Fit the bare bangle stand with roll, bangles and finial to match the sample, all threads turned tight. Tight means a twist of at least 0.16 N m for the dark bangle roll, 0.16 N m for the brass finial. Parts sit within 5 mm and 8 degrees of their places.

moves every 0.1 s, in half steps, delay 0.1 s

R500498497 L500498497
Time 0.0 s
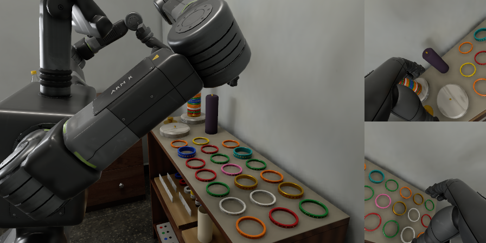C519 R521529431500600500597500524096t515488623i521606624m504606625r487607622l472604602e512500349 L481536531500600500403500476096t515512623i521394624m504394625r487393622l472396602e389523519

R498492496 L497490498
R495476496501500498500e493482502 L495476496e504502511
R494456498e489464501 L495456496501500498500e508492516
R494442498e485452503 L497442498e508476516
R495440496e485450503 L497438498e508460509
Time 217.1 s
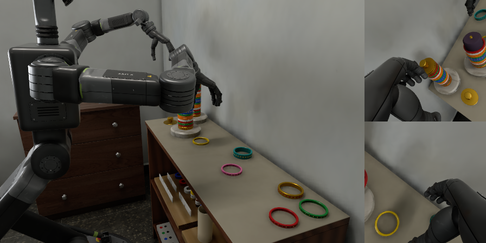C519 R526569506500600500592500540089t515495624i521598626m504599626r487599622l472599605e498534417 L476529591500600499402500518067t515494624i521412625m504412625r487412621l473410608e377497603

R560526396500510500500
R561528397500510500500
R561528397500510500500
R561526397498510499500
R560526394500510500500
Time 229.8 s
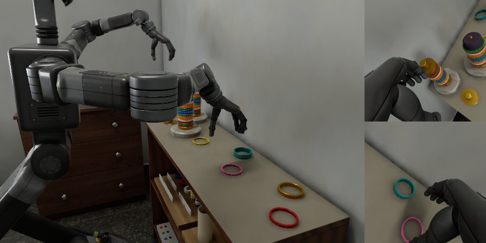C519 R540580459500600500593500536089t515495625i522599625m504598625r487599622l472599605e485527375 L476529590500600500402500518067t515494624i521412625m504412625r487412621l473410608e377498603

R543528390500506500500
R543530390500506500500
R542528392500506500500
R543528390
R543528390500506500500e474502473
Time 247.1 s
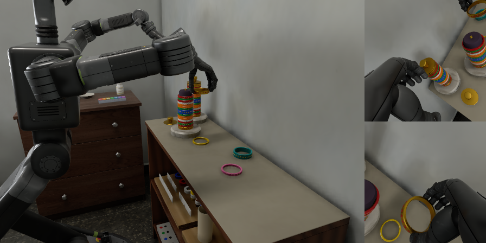C519 R518552523500600500590500544065t515507625i521589625m504586625r488582621l472584609e495509434 L476529590500600500402500518067t515494624i521412625m504412625r487412621l473410608e377497603

R439488591502496501500
R447494574501496498500
R461496554
R480496527
hold
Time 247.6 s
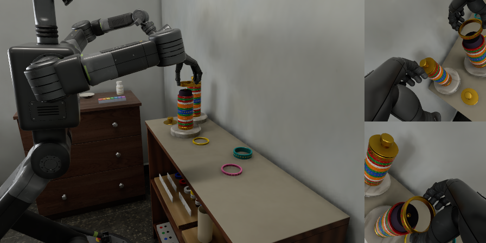C519 R505550542500600500588500547065t515507625i521589625m504586625r488582621l472584609e490507451 L476529591500600499402500518067t515494624i521412625m504412625r487412621l473410608e377497603

R499498497
hold
hold
hold
hold
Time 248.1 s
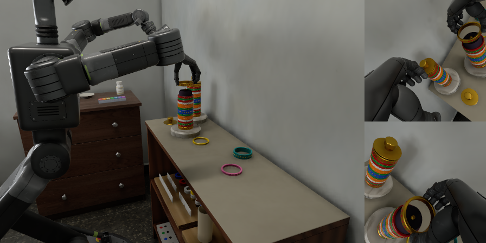C519 R505550543500600500588500547065t515507625i521589625m504586625r488582621l472584609e490507451 L476529590500600500402500518067t515494624i521412625m504412625r487412621l473410608e377497603

hold
hold
R500514494
R500530494
R500536496
R500532496
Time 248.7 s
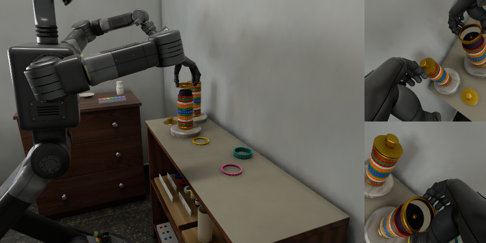C519 R505554542500600500588500547065t515507625i521589625m504586625r488582621l472584609e491509450 L476529590500600500402500518067t515494624i521412625m504412625r487412621l473410608e377497603

R497528497
R497524497
R499514497
hold
hold
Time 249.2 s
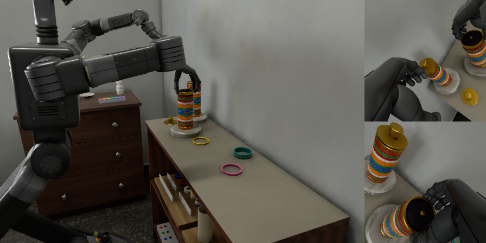C519 R505560542500600500588500547065t515507625i521589625m504586625r488582621l472584609e492512450 L476529590500600500402500518067t515494624i521412625m504412625r487412621l473410608e377497603

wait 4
R500496496
hold
hold
R499498497
hold
Rt500511500i500493500m500497500 L500504496502494501500t500495500i500505500m500505500r500506500l500507501
Rt501500500i500500501m500499500 L500516494502486501500
R506492485t500499500i500501500m500501500r500501500l500501500 L503530492500476500500t500495500i500505500m500505500r500505500e498518506
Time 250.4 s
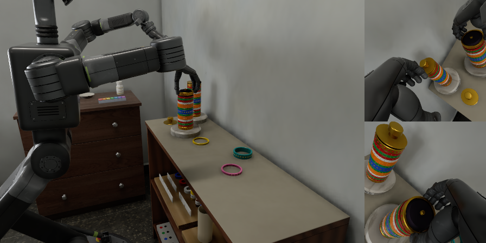C519 R505560542500600500588500547066t515507625i521589625m504586625r488582621l472584609e492512450 L476530590500600500401500515062t515492624i521415625m504415625r487415621l473415609e377497603

R518484462t500499500i500501500m500502500r500502500l500502500 L505542491500466500500t500499500i500501500m500501500e501528509
R529478438506500502500t499498500i500502500m500503500r500503500l500503500 L505548491500460500500t500492500i500504500m500502500r500501500
R535484423517498506500t499494500i500506500m500507500r500510500l500509499 L507548488500460500500t499499500i500502500m500502500
R529504426526496510500t500489500i500511500m500512500r500516500l500514496 L507548488501460498500t500496500i500503500e509512503
R521530437534496512500t500486499i500512499m500514500r500516500l500514494 L507550488501460498500t500502500i499500500e516514504
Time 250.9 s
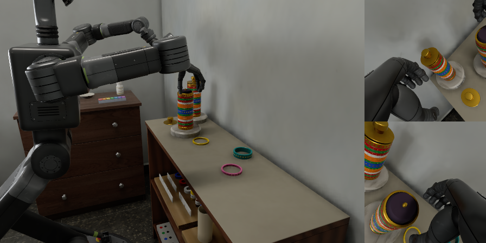C519 R511558531498600507588499547077t515501625i521595626m504592625r487590621l472592608e497514432 L478542589499600499401499486051t515486624i521420625m504419625r487419621l473417609e378501604

R510548457538494514500m500510500 L506550489501460498500t500501500
R505552470538494514500i500502500r500506500 L505550491500460500500i500499500
R501550473538496512500 L505550491500458500500
R501548473538496512500r500502500 L505548491500460500500e537506499
R501554473538496512500 L506548489502460501500e543510499
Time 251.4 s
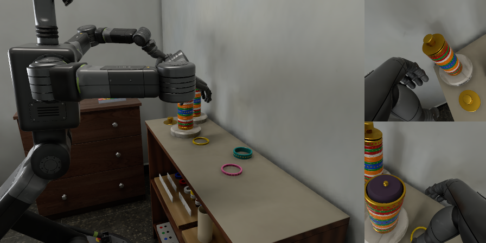C519 R513569522487592537586492550096t515489624i521603625m504605625r487605621l472602604e497531410 L479555587500600500412500452052t515486624i521420625m504419625r487419621l473417609e385502604

R501566475538496514500 L506550489502460501500e548508496
R496578488538496514500 L506550489500458500500e550498493
R488584508536496513500 L505550491500460500500
R481580535527496508500 L505550491500460500500
R477570557 L505550491500458500500
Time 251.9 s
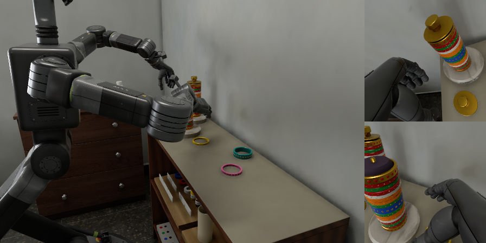C519 R512586522475574562586487550096t515489624i521603625m504605625r487605621l472602604e492551402 L481567585500600500433500425052t515486624i521419625m504419625r487419621l473417609e397503602

R474548571 L505550491500458500500
R473528573 L505550491500460500500
R475520563 L505550491500460500500e561508478
R481522546 L505548491502460501500
R488526527 L506548489502460501500
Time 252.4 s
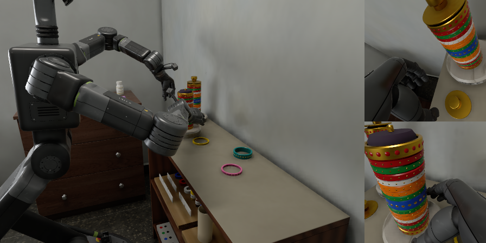C519 R506597538475572564585486550096t515489624i521603625m504605625r487605621l472602604e490562417 L483581583500600500463499407052t515486624i521419625m504419625r487419621l473417609e411506598

R495526509 L506548489500460500500
R496520500502500501500 L506548489500460500500
Ri499502499 L506548489500460500500
L505544491500466500500
Rt498500500 L505536493500472500500
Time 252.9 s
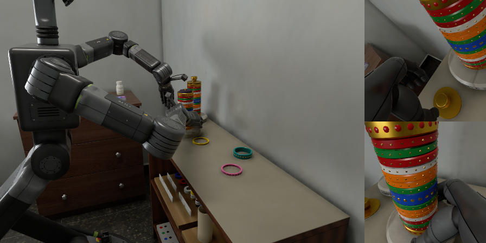C519 R505601541474571565585485550096t517489623i521603625m504605625r488606621l472602604e488565419 L485593581499600500497500400052t515486624i521419625m504419625r487419621l473417609e424513593

Ri500503499 L501522496500482500500
L499508497500490500500
Rt497501500r499499501
hold
Rt497500500i501500500
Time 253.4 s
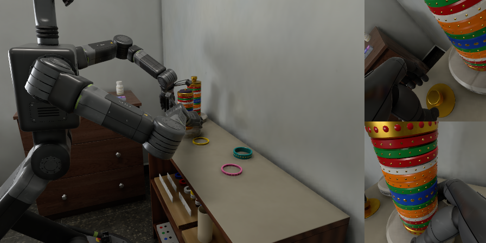C519 R505601541474571565585485550096t516489623i521605625m504605625r488606622l472602604e488565419 L485598581499600500509500400052t515486624i521419625m504419625r487419621l473417609e426515591

Rt497500500 L501498498
Rt496500500
L501506498t500494500i500506500m500506500r500506500l500504500
Rr499498500 L500522500t500489500i500511500m500511500r500511500l500510500e508508495
L500534500t500488500i500512500m500512500r500512500l500511500e511514493
Rt496500500 L500536500t500489500i500512500m500513500r500512500l500510500e511518493
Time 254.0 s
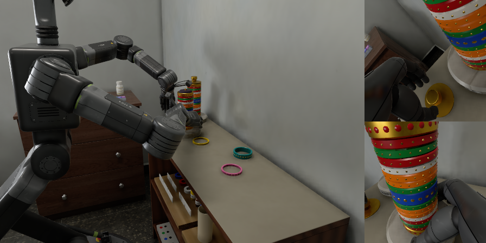C519 R505601541475571565586485550096t516489623i521603625m504605625r488606621l472602604e488565419 L486601581499600500508500400036t515479625i521428625m504428626r487427621l473425610e428517590

Rt496501500i500502499 L499528497t500490500m500506500r500510500l500510500
Rr499498501 Lt500501500i500505500r500505500l500505500
Ri500503499 L497494497t500494498i500503499m500504498r500505500l500506500
Rt495501500 L498472499500498500500t501481494i499509497m500507497
L498442499500494500500t503469488i499514495m500510496
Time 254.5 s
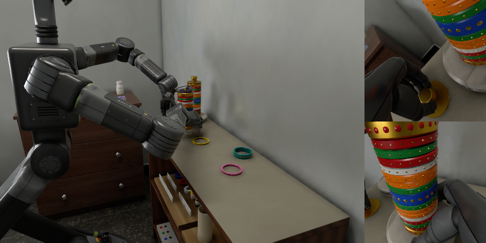C519 R505601541474571565586485550096t516489623i521604625m504605625r488606621l472602604e488565419 L485604581499600500509500400024t515474625i521436625m504434626r487439622l472437610e428518590

Ri500501500 L500412500501486498500t503466486i499516494m501511496e489456502
Ri500499500 L498394499500482500500i499517494m501513496r500501500l500501500e492450497
L499388497500478500500t503469487i499518493m501514495e489448496
Rr499497501 L500384500500478500500t502470488e492450493
L500384500502478501500t502472489i500517494e496450488
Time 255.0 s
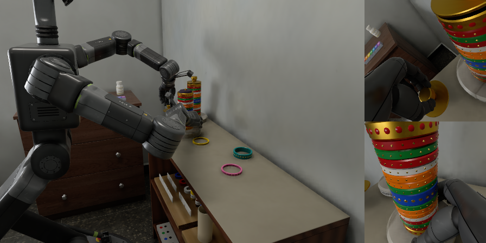C519 R505601541474571565586485550096t515489623i521604624m504605625r487606622l472602604e488565419 L485582581500600500522500402021t516471624i520436625m503433626r487441621l472439610e425506590

L500386500501478503500t502473490i500516495m501513495e495448485
L499384497500476500500t501475491i500515495m501512495e498436476
L503388492500474500500t501476491i499514495e503426463
L509392480500470500500t501477492e514428450
L520414458499466502500t501478493i498513496e535442434
